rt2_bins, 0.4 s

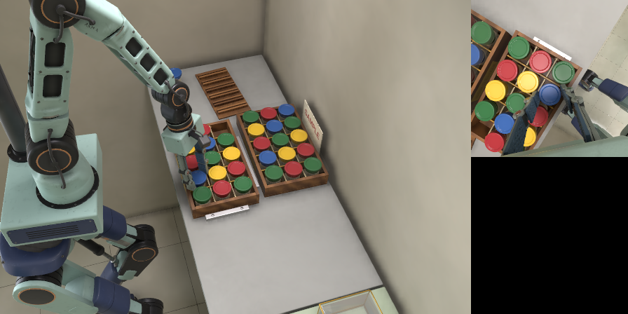R 347 37 65, 15 -10 -98, -62 -78 -1, 54. Base. Camera 294 -837 1130, 12 65 -75, 98 -18 0

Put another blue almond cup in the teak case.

0 128 130 140 128 129 130 143 128 128 128
